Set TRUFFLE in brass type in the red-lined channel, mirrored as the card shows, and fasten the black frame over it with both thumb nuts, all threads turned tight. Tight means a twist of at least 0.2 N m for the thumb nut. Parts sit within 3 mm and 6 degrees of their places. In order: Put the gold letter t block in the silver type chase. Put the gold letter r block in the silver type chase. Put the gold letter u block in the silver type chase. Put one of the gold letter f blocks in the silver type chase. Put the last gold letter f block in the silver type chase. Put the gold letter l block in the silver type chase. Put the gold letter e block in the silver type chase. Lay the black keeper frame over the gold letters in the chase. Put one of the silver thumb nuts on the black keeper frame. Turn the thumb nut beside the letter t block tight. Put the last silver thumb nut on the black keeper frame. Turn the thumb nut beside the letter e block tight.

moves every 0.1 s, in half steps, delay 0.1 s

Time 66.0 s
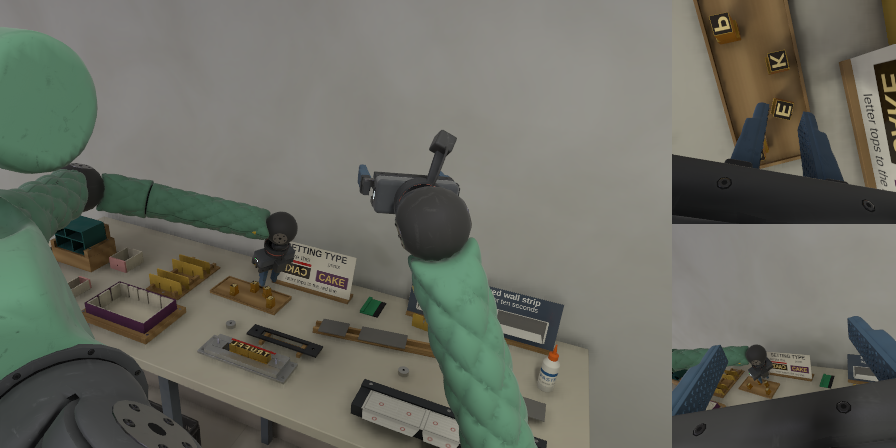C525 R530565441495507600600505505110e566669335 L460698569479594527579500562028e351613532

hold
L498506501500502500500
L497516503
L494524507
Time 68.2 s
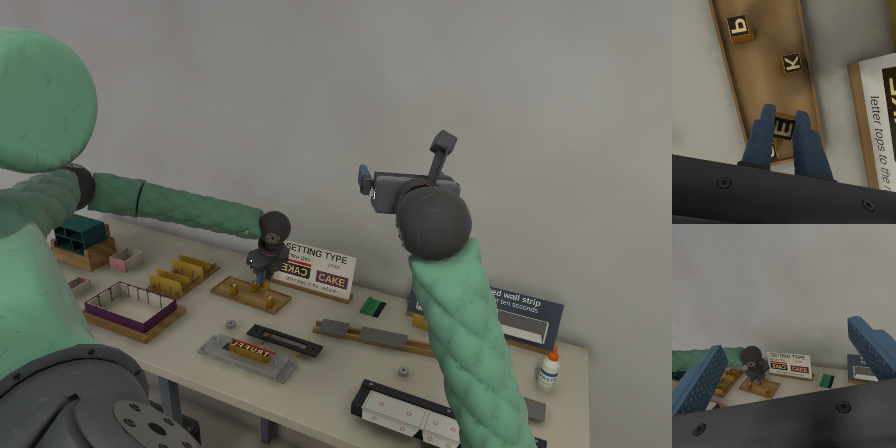C525 R530565441495507600600505505110e566669335 L457696562484595527576494565017e343613530

L481492413501484476500e452494488
L482492414499484477500e455500486
L481494413496484480500e462500487
L479496411496482491500
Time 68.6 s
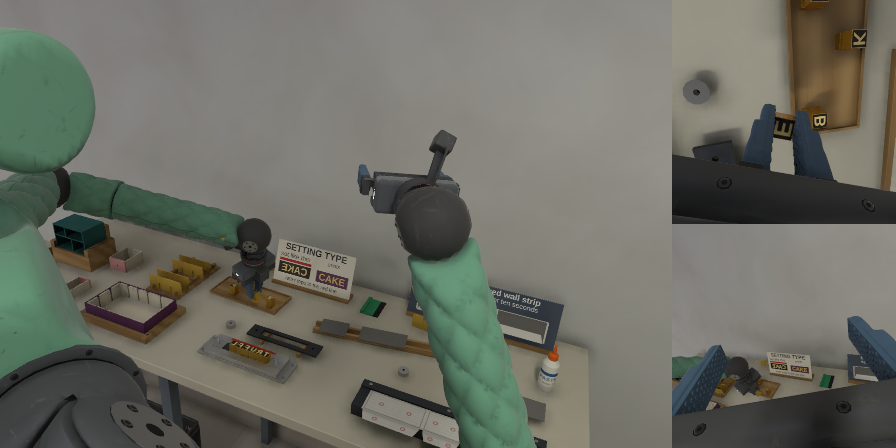C525 R530565441495507600600505505110e566669335 L453695546496596526566483573017e334611528

L476496415496482502500
L473498414495480513500
L471498415492478523500
L472498416492478527500
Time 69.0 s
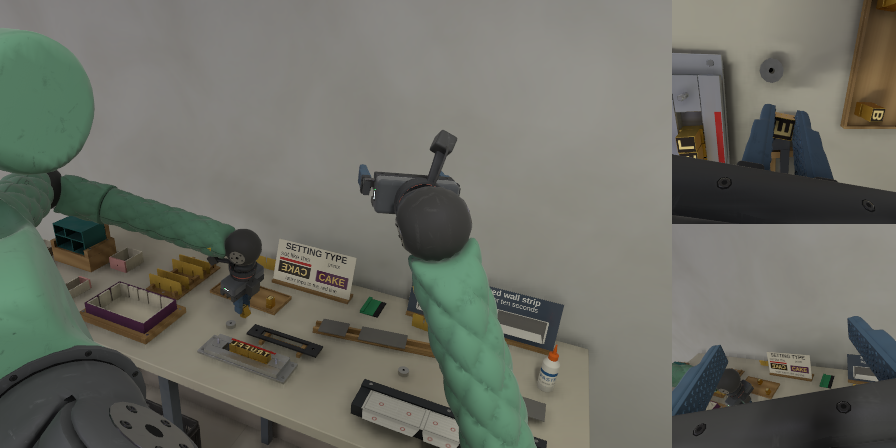C525 R530565441495507600600505505110e566670335 L448695528489597522556488582017e331612526

L473496420493480525500
L477498434497484519500
L481500443499486513500e526512506
L487502458e521508504
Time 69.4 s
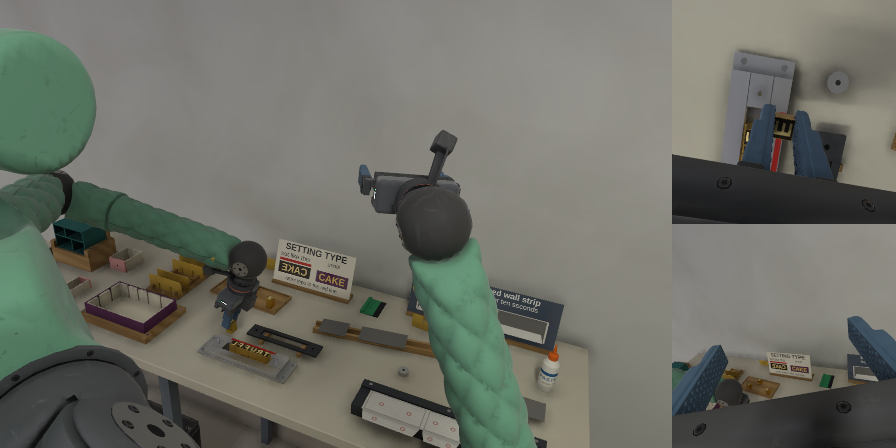C525 R530565441495507600600505505110e566669335 L442696512471595515545499589017e337615528

L493502473501494502500
L497500486501496502500
hold
hold
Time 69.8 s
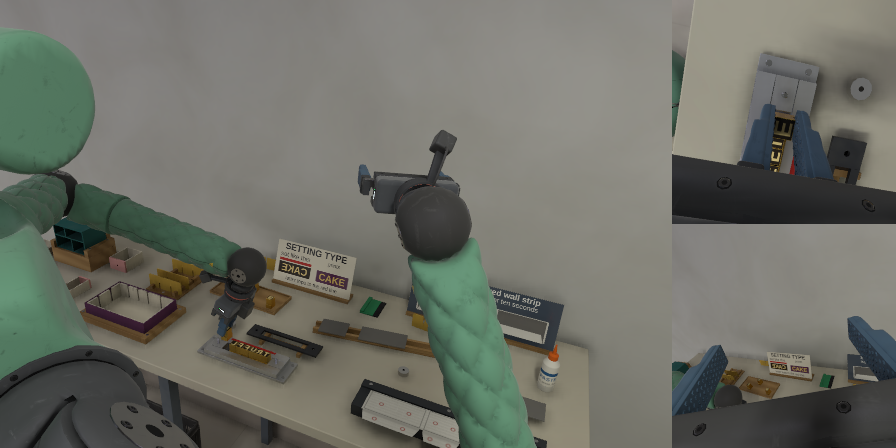C525 R530565441495507600600505505110e566669335 L441696507468594514541500591017e338616528

L501500497499500498500
L500504496
L500510496
L501516497
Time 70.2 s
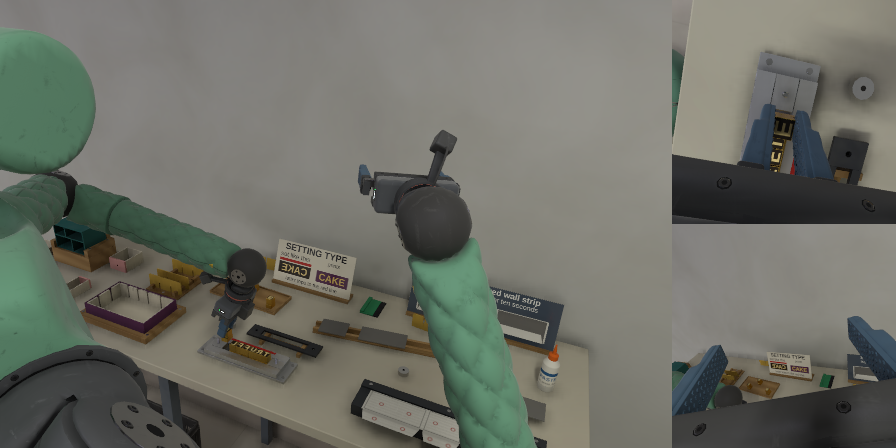C525 R530565441495507600600505505110e566669335 L441698507469594514541500591017e338617528

L503518497
L503514497
L503512497
L501510497
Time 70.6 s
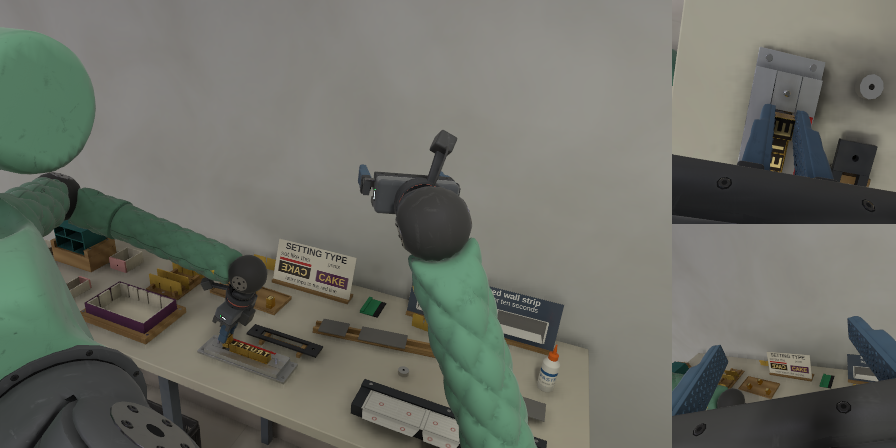C525 R530565441495507600600505505110e566669335 L441702507469594514541500591017e339618528

L500510496
L498512496
L499510498
L499508498
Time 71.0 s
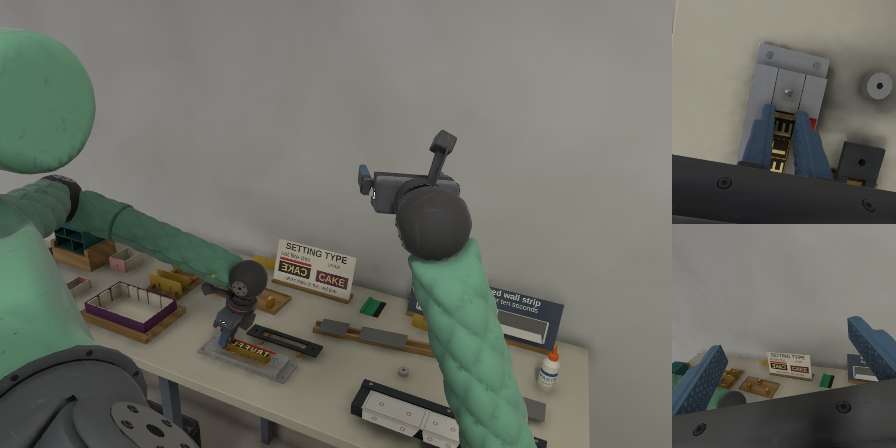C525 R530565441495507600600505505110e566669335 L441705507469594514541500591017e340620528

hold
hold
L500498496500500500510
L500498496500500500508
hold
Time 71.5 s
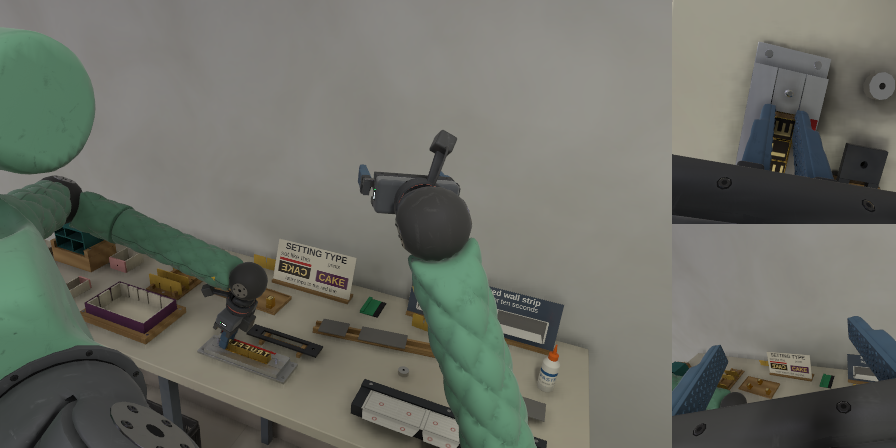C525 R530565441495507600600505505110e566669335 L441706507469594514541500591017e340620528

hold
L499494498500500500535
L499480498
L504462498499500498500
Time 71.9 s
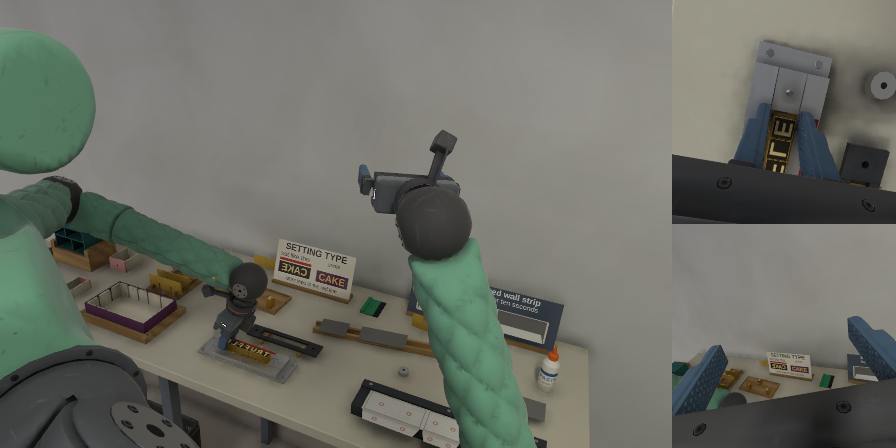C525 R530565441495507600600505505110e566669335 L441706507469594514541500591025e340620528

L521448504498500494500
L545444510495500489500
L576454516492500482500
L598466522489500474500e544498512
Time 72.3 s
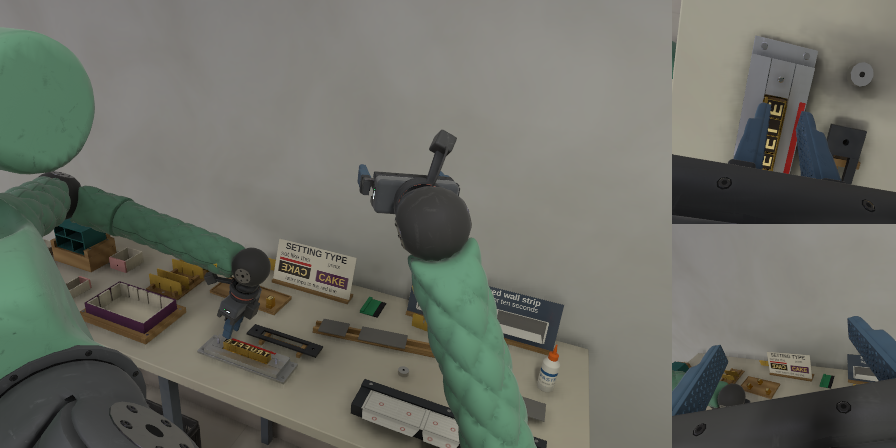C525 R530564441495507600600505505110e566669335 L446697508473596512541500591028e341618528

L602480523489500472500
L600490522489500474500
L580504515492500480500
L561510512493500483500
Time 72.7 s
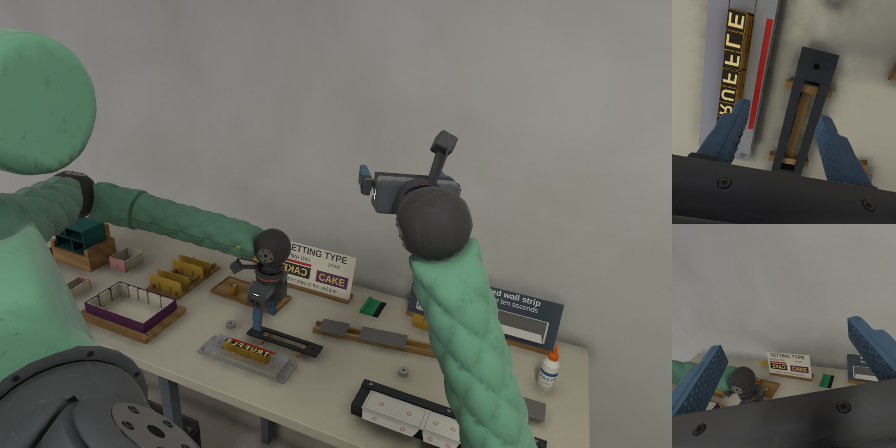C525 R530565441495507600600505505110e566669335 L468692514491600504541500591060e349618530

L538516508495500489500
L520518502498500494500
L508512499
hold
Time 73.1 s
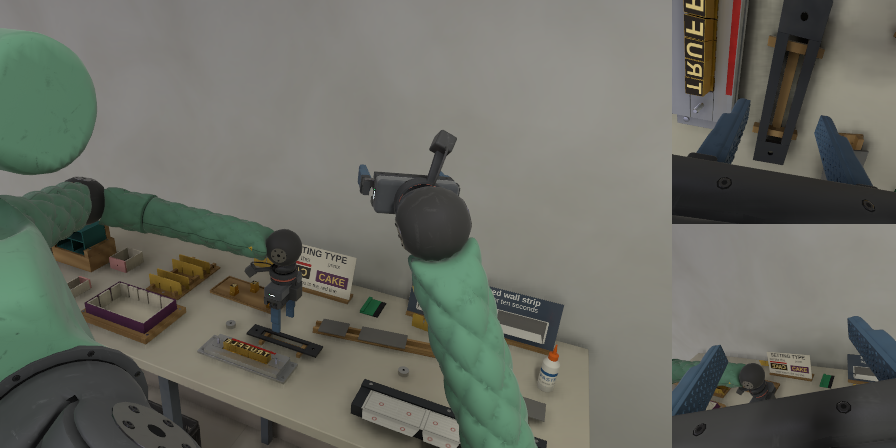C525 R530565441495507600600505505110e566669336 L477696516500600500541500591060e353622531

hold
hold
L499506498
L499516498
L499526498
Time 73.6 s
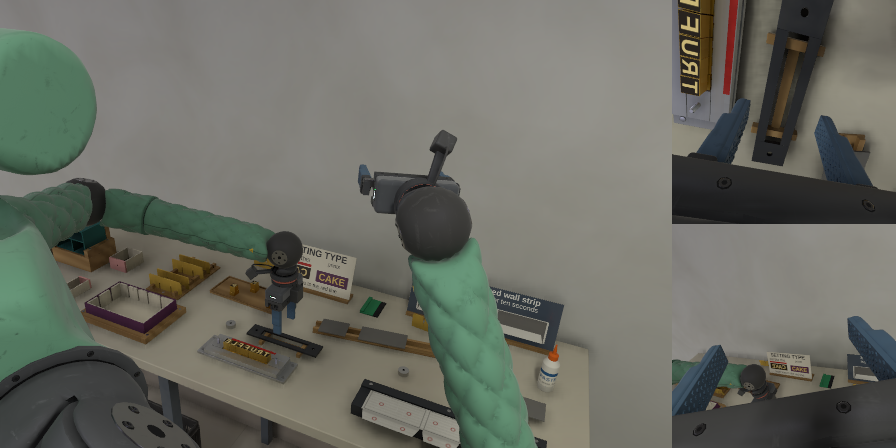C525 R530565441495507600600505505110e566669335 L478697516500600500541500591060e354622530

L499534498
L498534496501500497500
L498532496
L498526496
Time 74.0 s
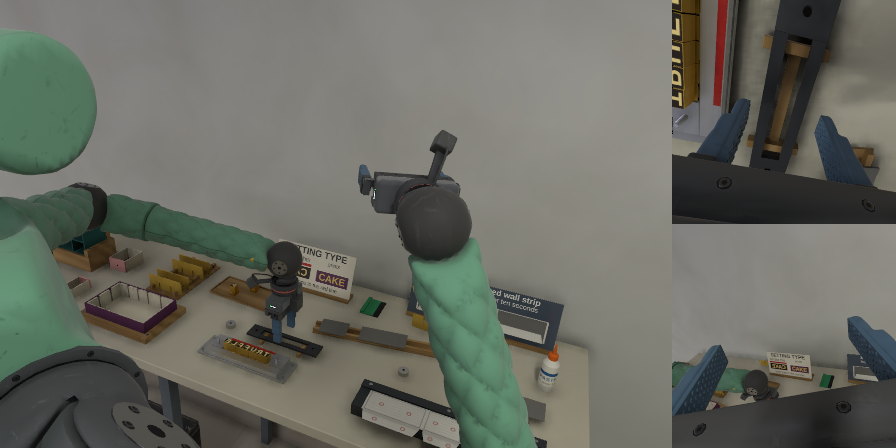C525 R530565441495507600600505505110e566669336 L477705516500600500541500591060e354625530

L501516497500500500500
hold
L499498498
L499496498500500500460
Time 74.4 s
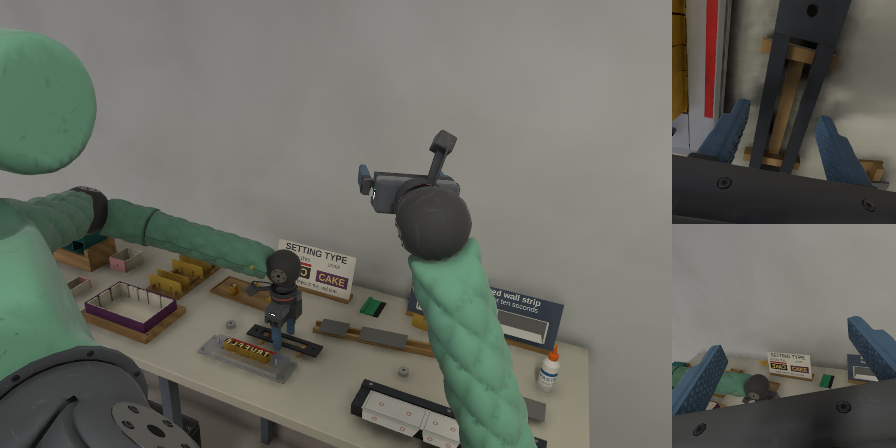C525 R530565441495507600600505505110e566669336 L477709516501600500541500591060e354627529

L499496498500500500460
L501496497500500500460
L500498496500500500460
L498498496500500500490
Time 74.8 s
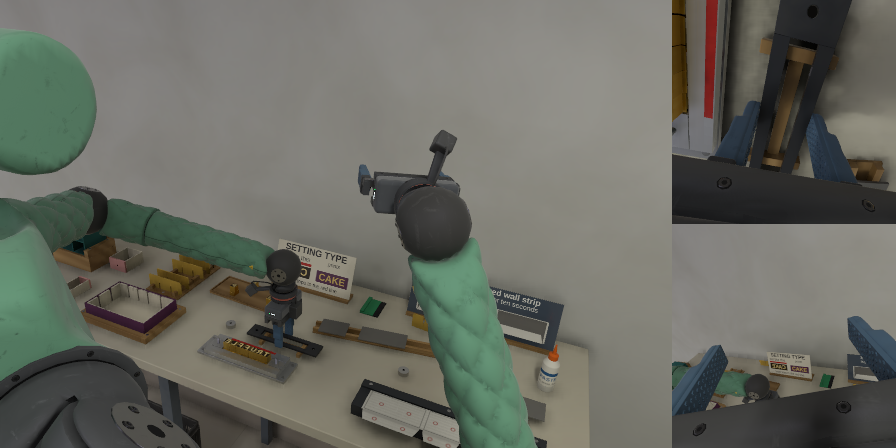C525 R530565441495507600600505505110e566669336 L477709516501600499541500591043e354627529

L498498496500500500490
L499498498500500500490
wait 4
L501482497
L498466496
L487450490e493478505
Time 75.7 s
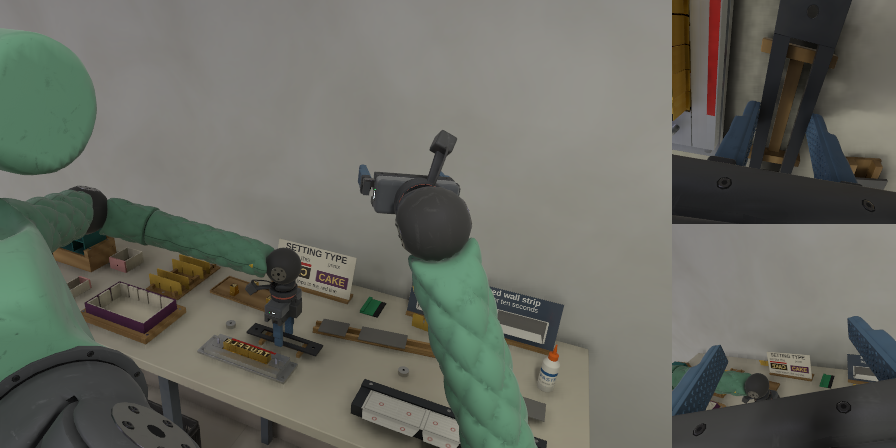C525 R530565441495507600600505505110e566669336 L477707516501600499541500591043e354627529

L474440478
L452440463
L436448451
L429466447
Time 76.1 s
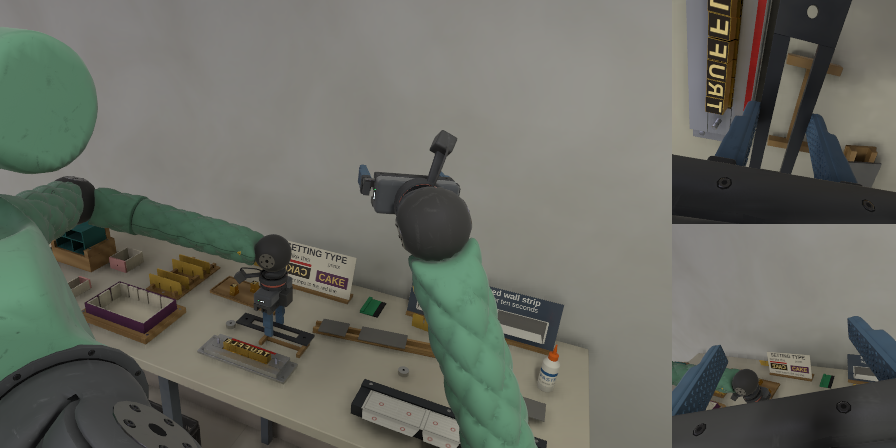C525 R530565441495507600600505505110e566669335 L470696511501600500541500591043e348621529

L434486449500500500500
L449510460
L467528473
L483532485
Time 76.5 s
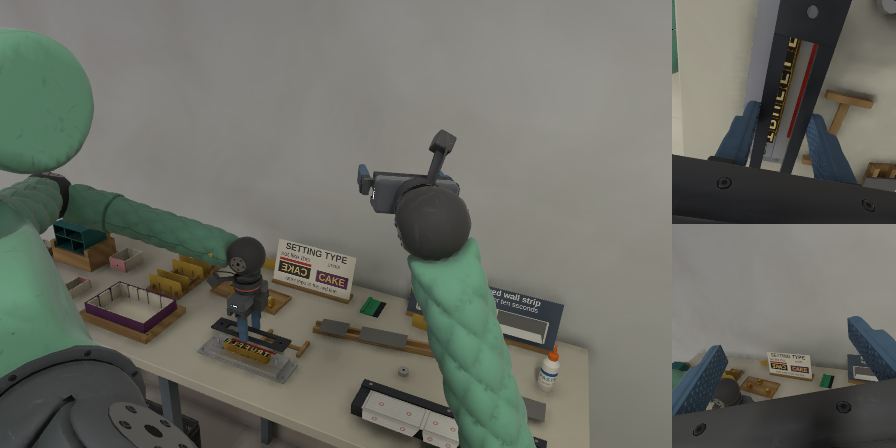C525 R530564441495507600600505505110e566669335 L457695502501600500541500591043e336618527

L493526494
L499510498
hold
hold
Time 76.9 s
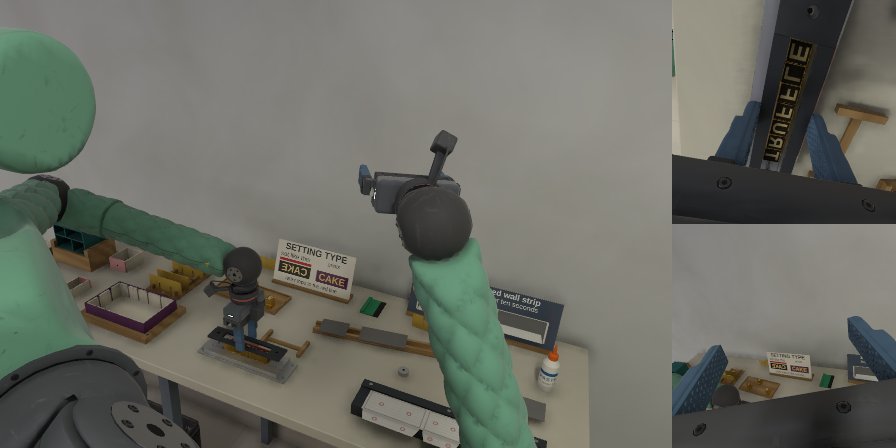C525 R530565441495507600600505505110e566669335 L456700501501600499541500591043e334619526

hold
hold
L501502497
L501506497
L501506497
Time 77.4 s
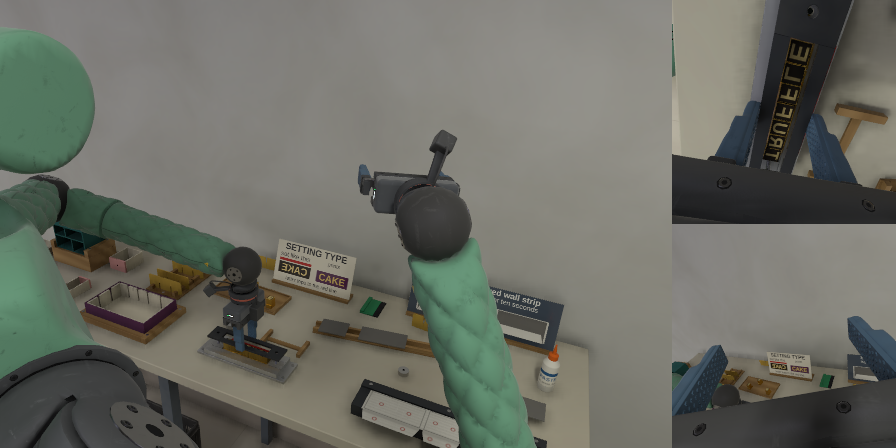C525 R530565441495507600600505505110e566669335 L456700501501600500541500591043e334619526

L500504496
L498504496
L498506496
L499506498
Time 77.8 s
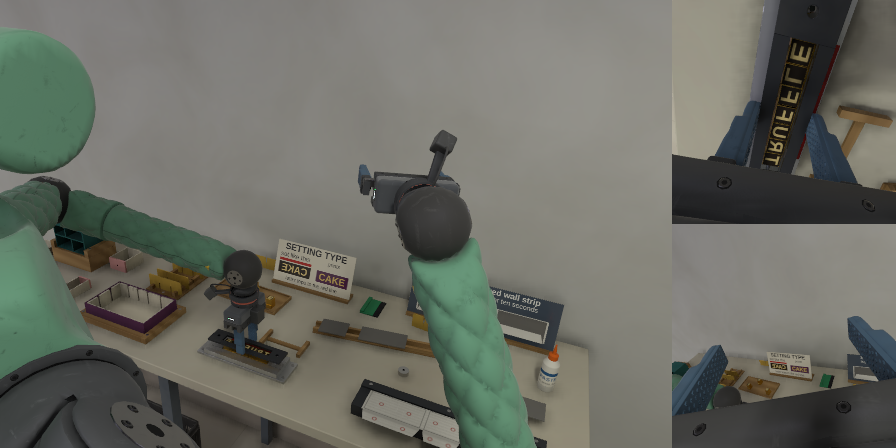C525 R530565441495507600600505505110e566669335 L456702501501600500541500591043e335620526

L501508497e510502504
L501514497
L501520497
L499524498
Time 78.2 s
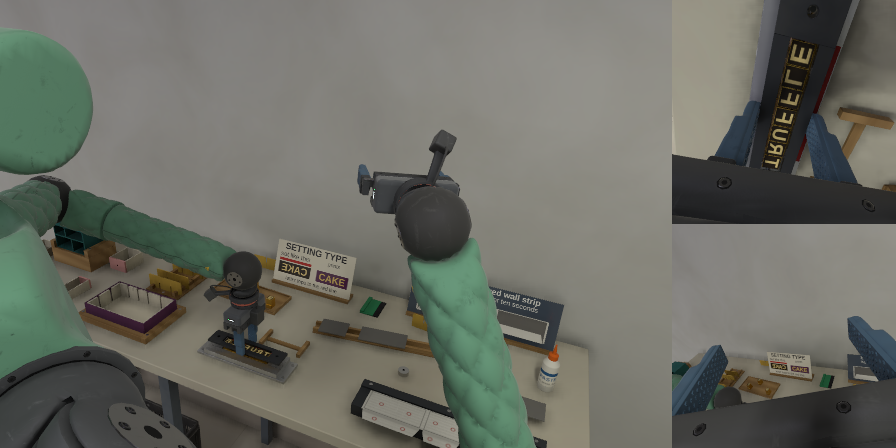C525 R530564441495507600600505505110e566670335 L456703501501600500541500591043e335620526

L499524498
hold
hold
hold
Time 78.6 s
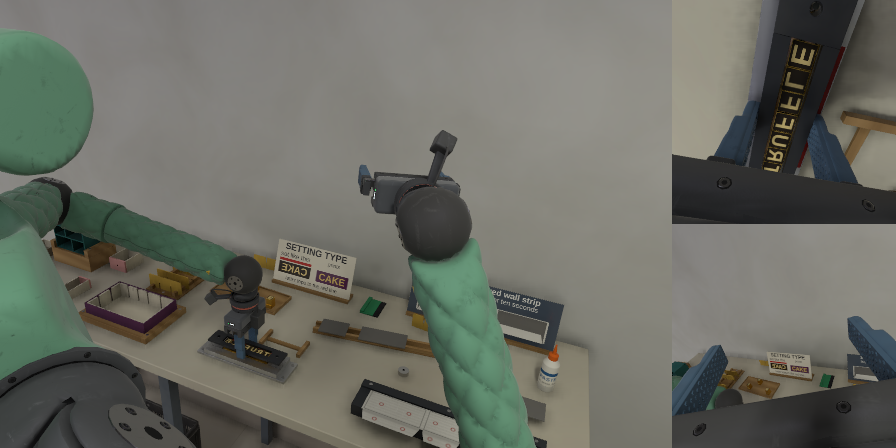C525 R530565441495507600600505505110e566670335 L456706501501600499541500591043e336621526

L499504498
L499500498501500502500
L499494498
L499490498
L502490495
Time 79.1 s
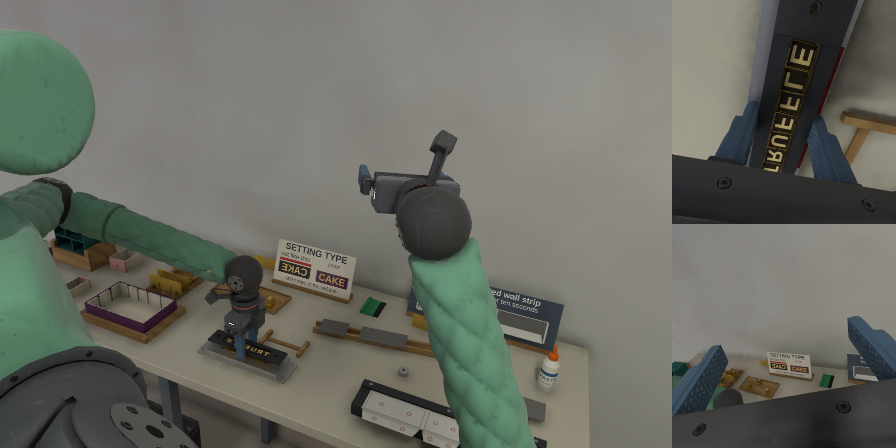C525 R530565441495507600600505505110e566670336 L456706501500600500541500591043e336621526

L502492495
L502494495
L503498497
L503500497
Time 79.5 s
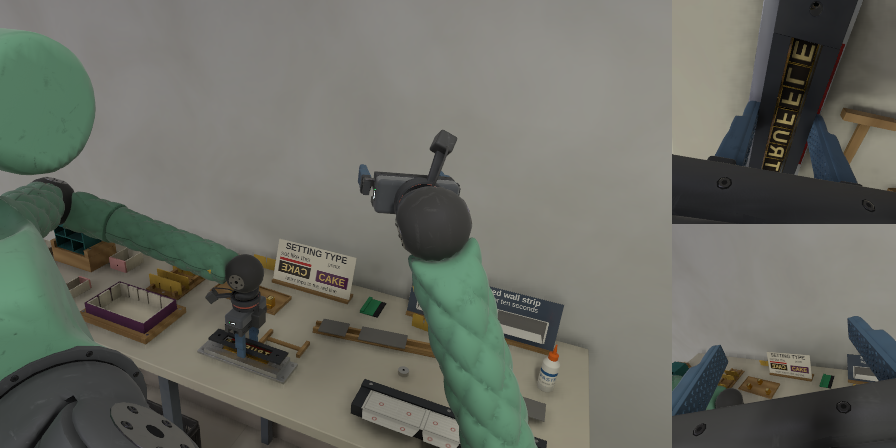C525 R530564441495507600600505505110e566669335 L457705500500600500541500591043e336621526

L501502497
hold
hold
hold
L499498498500500500510
